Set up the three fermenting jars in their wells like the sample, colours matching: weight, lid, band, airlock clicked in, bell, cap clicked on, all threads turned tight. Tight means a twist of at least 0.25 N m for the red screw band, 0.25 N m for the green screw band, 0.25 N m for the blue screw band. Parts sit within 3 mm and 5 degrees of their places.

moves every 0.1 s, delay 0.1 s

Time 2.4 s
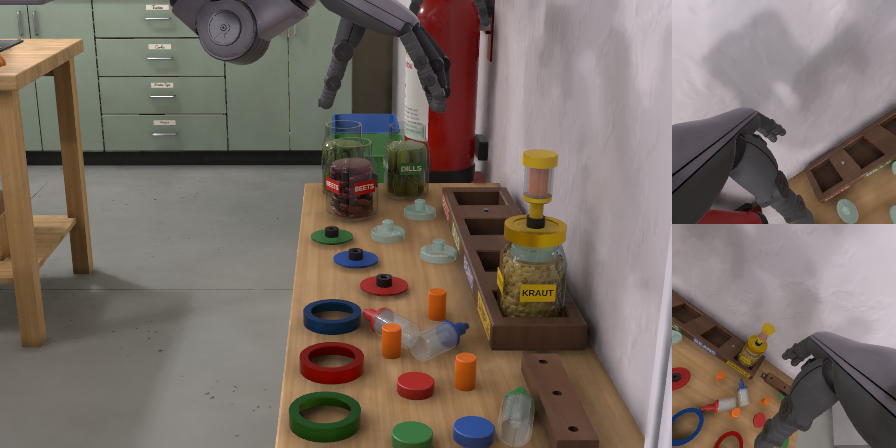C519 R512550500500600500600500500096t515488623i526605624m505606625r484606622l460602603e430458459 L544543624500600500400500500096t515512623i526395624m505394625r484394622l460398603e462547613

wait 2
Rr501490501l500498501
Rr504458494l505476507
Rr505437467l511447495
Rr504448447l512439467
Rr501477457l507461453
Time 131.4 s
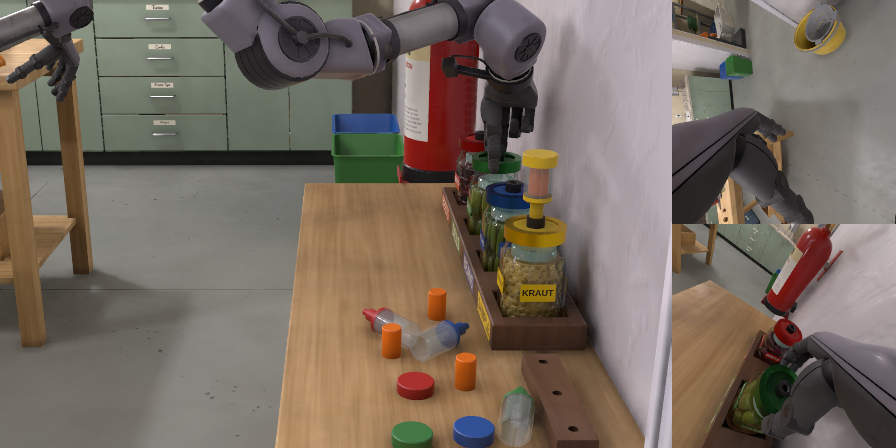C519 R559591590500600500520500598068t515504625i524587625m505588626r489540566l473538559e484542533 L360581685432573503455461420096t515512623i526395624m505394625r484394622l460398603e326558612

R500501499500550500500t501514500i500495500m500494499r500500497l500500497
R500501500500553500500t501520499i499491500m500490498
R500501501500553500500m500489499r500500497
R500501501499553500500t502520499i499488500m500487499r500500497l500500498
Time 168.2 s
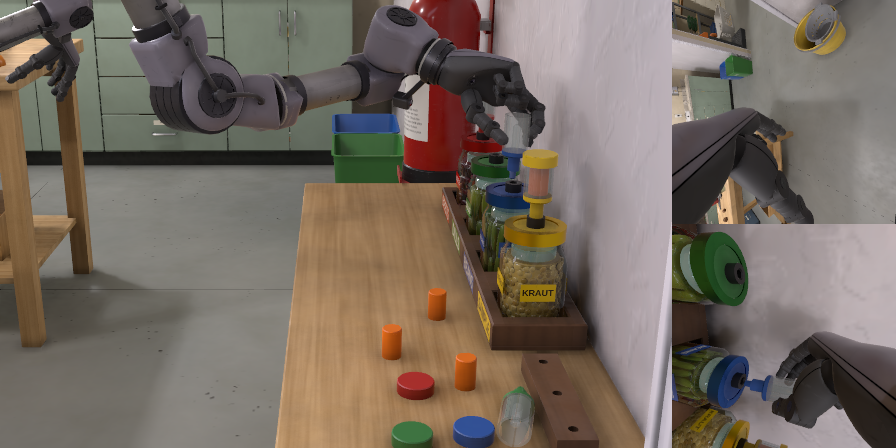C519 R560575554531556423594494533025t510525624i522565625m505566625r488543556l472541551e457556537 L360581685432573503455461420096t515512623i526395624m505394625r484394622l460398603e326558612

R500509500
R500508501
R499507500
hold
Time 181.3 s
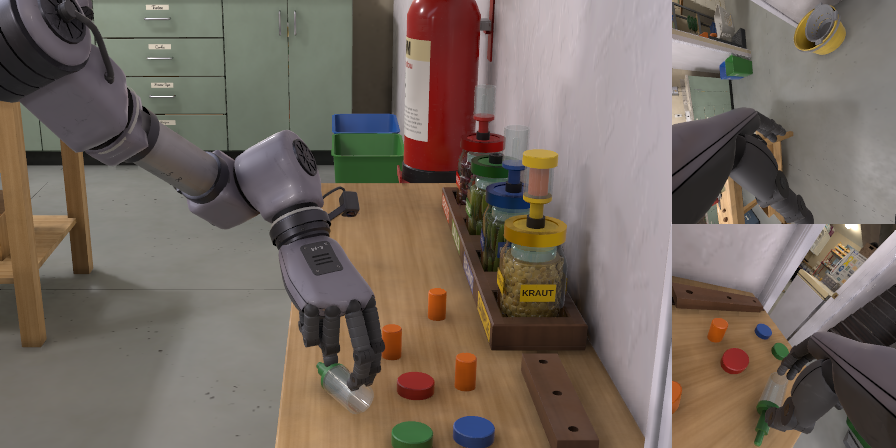C519 R503616472504600493550492414047t514514624i523574625m505576625r488543555l472540551e433527454 L360581685432573503455461420096t515512623i526395624m505394625r484394622l460398603e326558612

Rt500493500i501511500m500507500r500499503l500499502
R500498500t501491500i501512500m500509500r500499505l501498505
R500489500t501494500r500499505l501498506
R500481500t500498500r500499505l500499505
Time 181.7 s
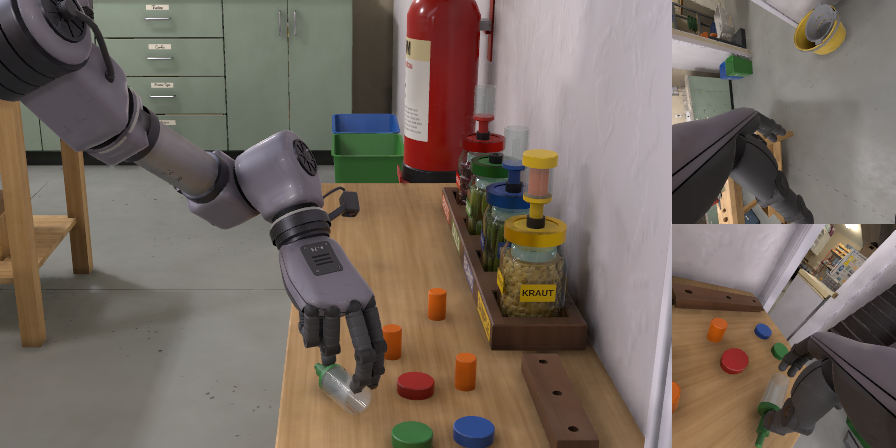C519 R503616471504600493550492414061t514508624i524584626m505584625r488542558l473539553e433527453 L360581685432573503455461420096t515512623i526395624m505394625r484394622l460398603e326558612

R501479500t500501500r500499505l500500504
R500484500r500499504
R500492500r500499503
hold
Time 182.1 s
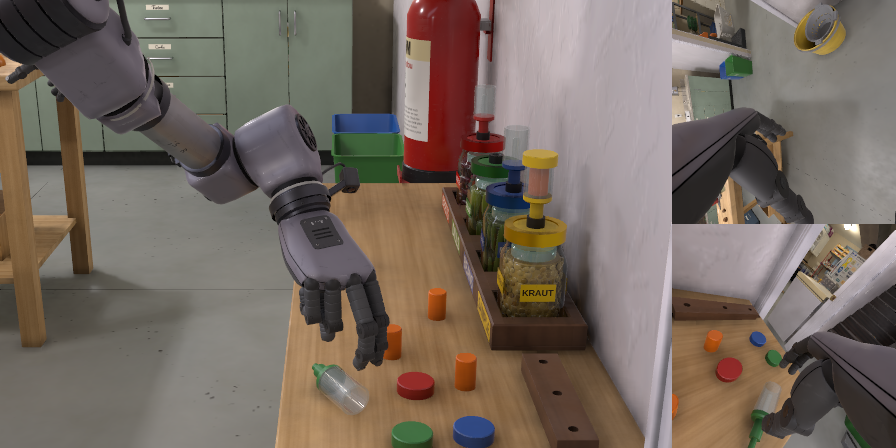C519 R503608471504600493550492414066t515506624i524587625m505587625r489541564l473538559e440517448 L360581685432574503455461420096t515512623i526395624m505394625r484394622l460398603e326558612

hold
R502500499501512504500t500502500i500498500m500498500
R504501496502525509500t500505500i500495500m500495500
R507501495502535512500
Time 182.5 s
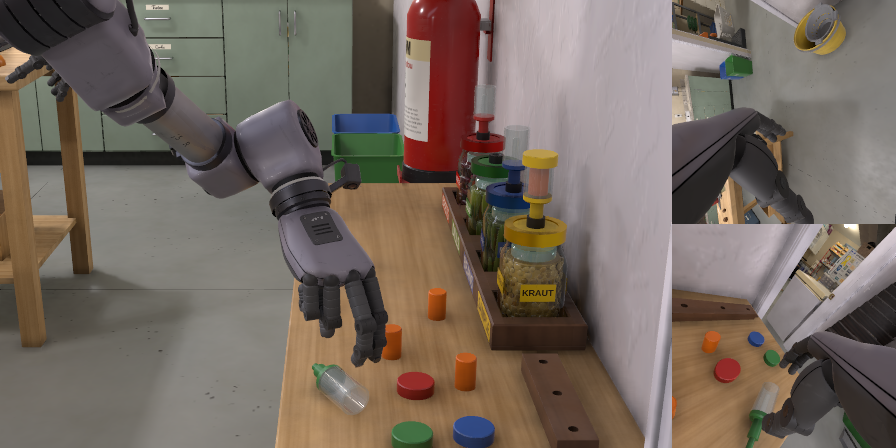C519 R503608471502600493545493411066t515506624i524587625m505587625r489540566l473538559e442516448 L360581684432573503455461420096t515512623i526395624m505394625r484394622l460398603e326558612

R506502493502542515500t500505500i500495500m500495500
R505503493502544516500t500504500i500498500m500498500
R506503492503545516500t500501500
R504505494505545514500t500501500i500499500m500499500
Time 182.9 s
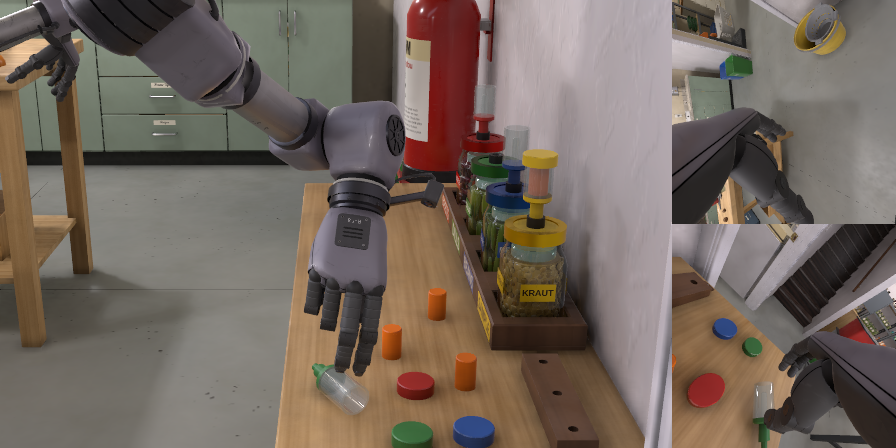C519 R504609469481598502491500400054t515512624i524581625m505581625r489540566l473538559e458517453 L360581685432573503455461420096t515512623i526395624m505394625r484394622l460398603e326558612

R503506495507545513500
R501508496508543511500
R500508498508537509500
R499507499506528506500
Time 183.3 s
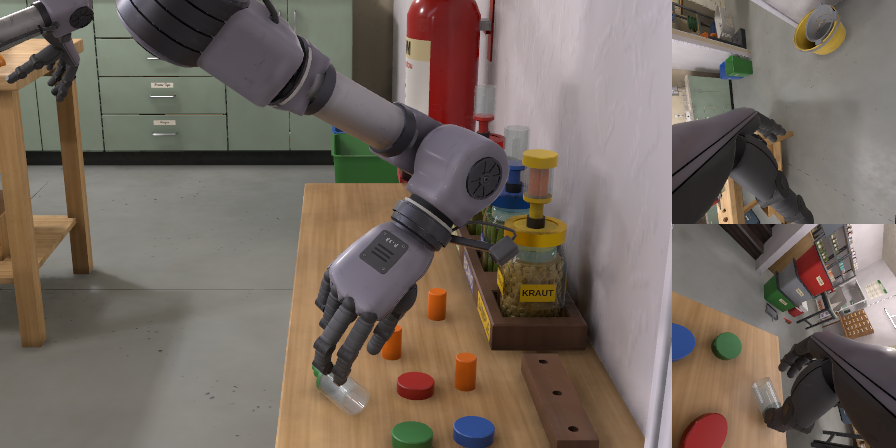C519 R505611467472592527433501426053t515513624i524581625m505581625r489540566l473538559e468521461 L360581685432574503455461420096t515512623i526395624m505394625r484394622l460398603e326558612

R500505500504519504500
R500503500502509502500
hold
hold
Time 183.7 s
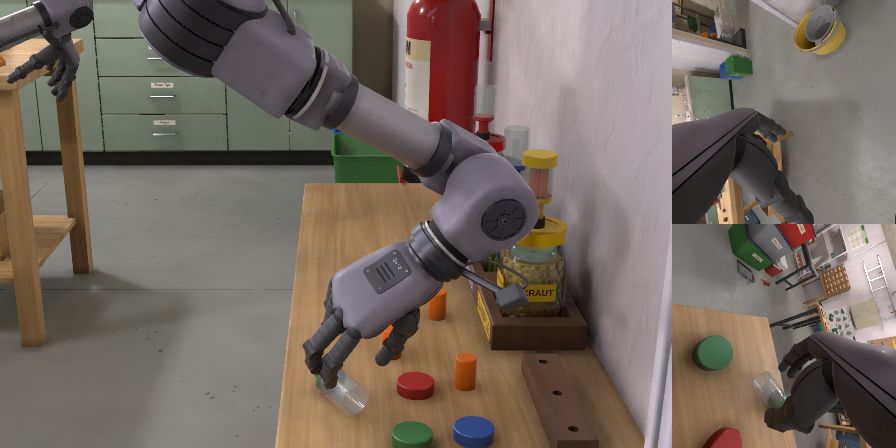C519 R505613468476588540414500449053t515513624i524581625m505581625r489540566l473538559e471524465 L360581685432574503455461420096t515512623i526395624m505394625r484394622l460398603e326558612

hold
hold
R497500498500501500500
R494500497
hold
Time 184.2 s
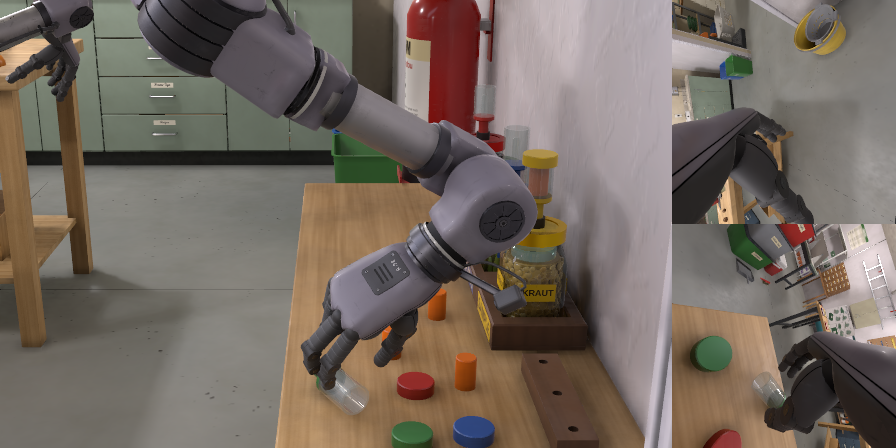C519 R505613468476588541414500449053t515513624i524581625m505581625r489540566l473538559e470524465 L360581685432573503455461420096t515512623i526395624m505394625r484394622l460398603e326558612

hold
hold
hold
R497512505t500501500i500498500m500498500
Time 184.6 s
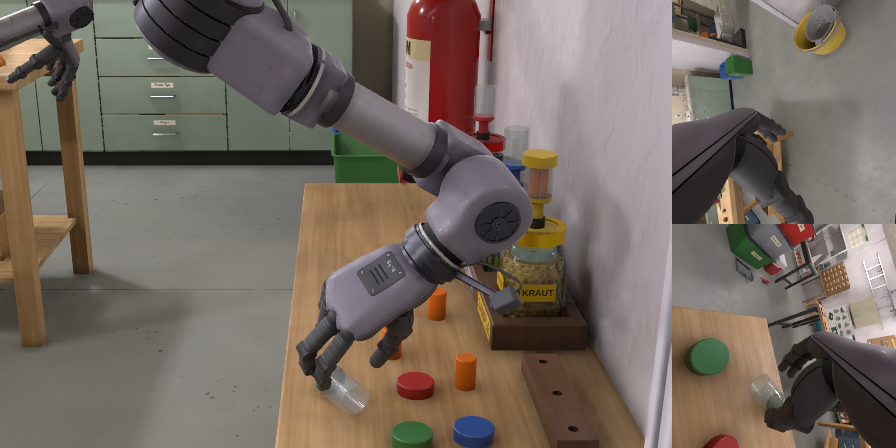C519 R504613467477588541414500450053t515513624i524581625m505581625r489540566l473538559e470523464 L360581685432573503455461420096t515512623i526395624m505394625r484394622l460398603e326558612

R494522510t500505500i500495500m500494500
R493521512t500508500i499492500m500491500
R496512506t500511500i499490500m500490500
R499505501t500511500i499489500m500489500
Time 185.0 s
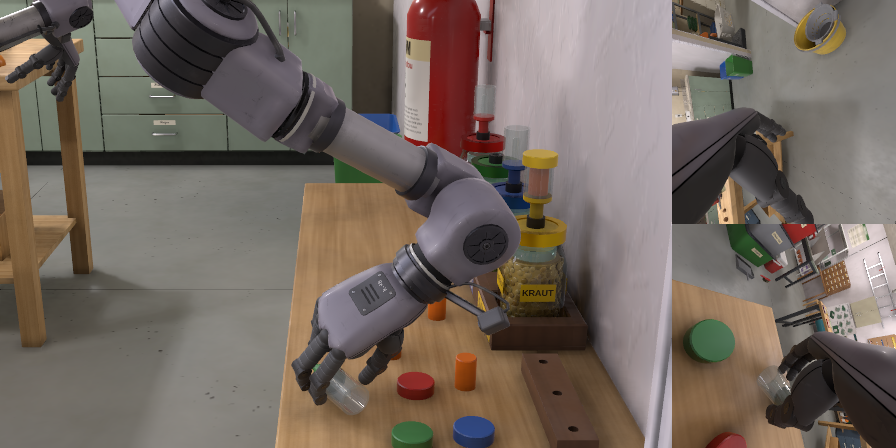C519 R502620470476588541413500450044t515517624i523576625m505575625r489540566l473538559e468529468 L360581685432573503455461420096t515512623i526395624m505394625r484394622l460398603e326558612

Rt500510500i499489500m500490500
Rt500498500i499494500m500500499
Rt501511497i500495498m500495497r500500499l500500499
Rt502524492i499491496m500490495r500500497l500500497
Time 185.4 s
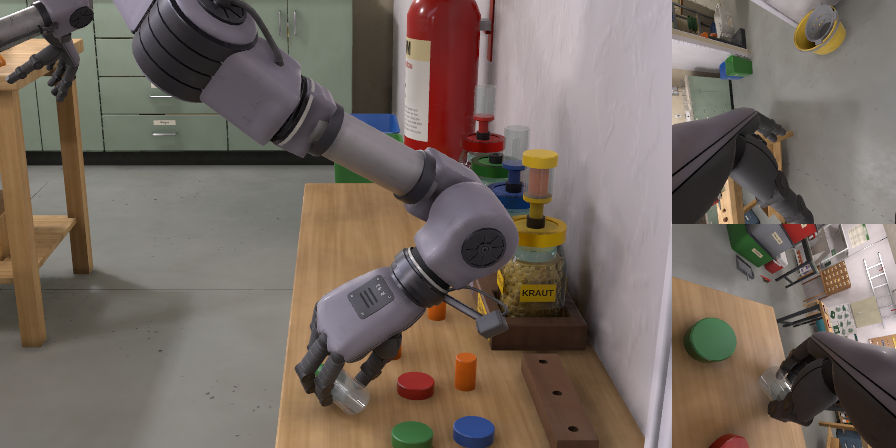C519 R501621470476588541414500450031t515521625i522566626m505568626r489540566l473538559e468530469 L360581684432573503455461420096t515512623i526395624m505394625r484394622l460398603e326558612

Rt504534488i499487495m500486495
Rt503531489r500500497
R501498500i499484495m500484494r500500497l500500498
R501489499l500500498
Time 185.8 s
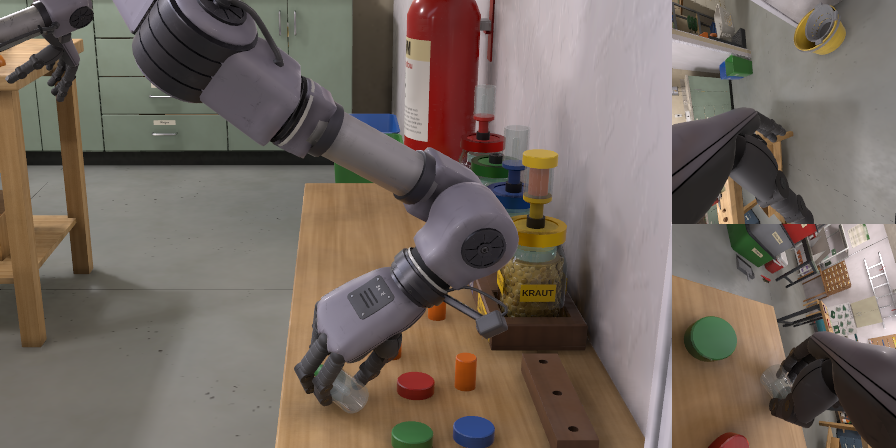C519 R502621471477588541414500450027t515526624i522567625m505568625r489540562l473538556e468530469 L360581685432573503455461420096t515512623i526395624m505394625r484394622l460398603e326558612

R502478502499498499500t504529490r500500497l500500498
R510471517497487495500r500501497l500501498
R518471536496476489500
R524476551497472484500r500501498l500501498
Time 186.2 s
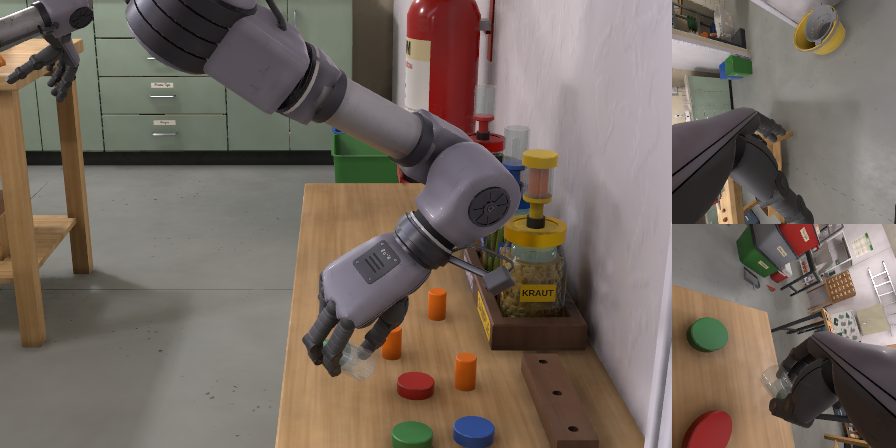C519 R503614473476590537418502443027t515525624i522567625m505567625r489540559l473538554e468523463 L360582684432573503455461420096t515512623i526395624m505394625r484394622l460398603e326558612

R526481556498473482500
R527483560500476480500
R527483561501479478500r500501499l500501499
R526482559502482477500
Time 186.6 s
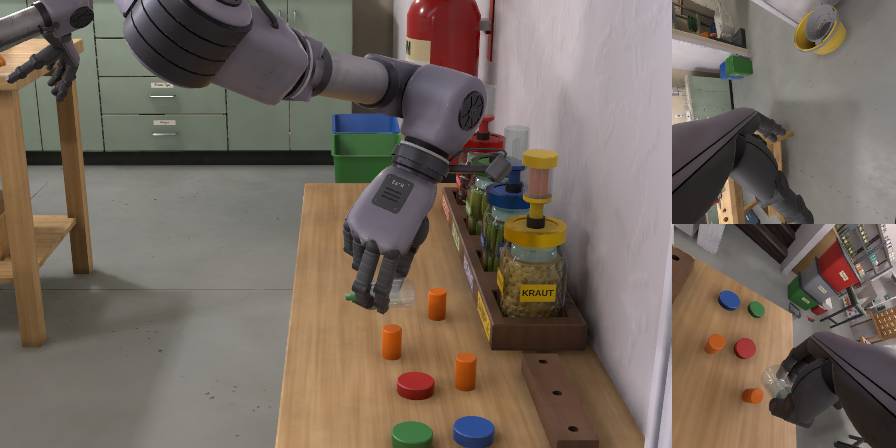C519 R516604498491596526451519415027t515525624i522567625m505567625r488541557l472539552e467526465 L360581685432573503455461420096t515512623i526395624m505394625r484394622l460398603e326558612

R525482560503483476500
R524481560504484475500
R523481559504485475500
R524480560503486475500
